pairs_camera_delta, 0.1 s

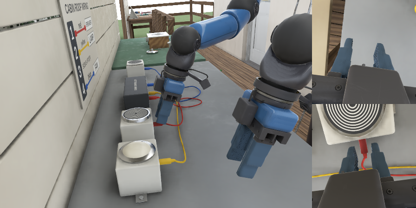R 16 37 707, -27 89 36, -8 -39 91, 26. L 154 105 441, -26 89 36, -9 -40 91, 39. Base. Camera 383, -8 -91 -40

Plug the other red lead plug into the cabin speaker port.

R: position x=+26 y=-25 z=+1 rotation rx=+0.1 ry=+0.0 rz=+0.0 | L: position x=+0 y=-1 z=+0 rotation rx=+0.0 ry=+0.0 rz=+0.0 grip=+33 | base forward=+0 left=+0 turn_left=+0.0
